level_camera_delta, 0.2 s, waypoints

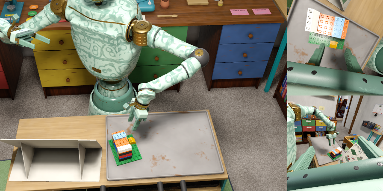R -450 1016 1326, 91 11 -40, -33 -39 -86, 110. L -25 1335 1126, -30 95 -11, -33 1 95, 50. Base. Camera 1490, 2 71 70, 100 -2 0

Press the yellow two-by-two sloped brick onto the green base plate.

done
